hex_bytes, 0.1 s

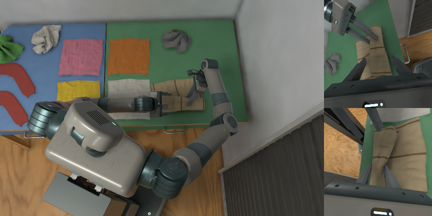R 161 1485 580, -34 86 -38, -1 41 91, 46. L 48 1439 541, 50 81 31, 1 35 -94, 90. Base. Camera 2357, 1 94 34, 100 -1 0

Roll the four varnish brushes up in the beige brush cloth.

8057E67B97DC8037F19BF7F67ED8007AD7F97D04B1800800800
